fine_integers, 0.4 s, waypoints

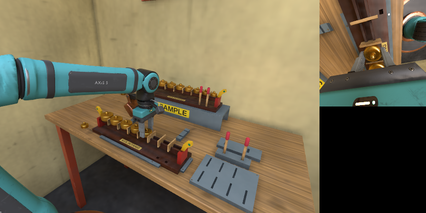R 426 95 83, 0 0 -100, -91 -41 0, 46. Base. Camera 147 -459 479, 48 78 -41, 85 -52 1
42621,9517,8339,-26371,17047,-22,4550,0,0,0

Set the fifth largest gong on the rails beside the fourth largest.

42545,9521,8236,-26235,17231,-41,5650,0,1,0
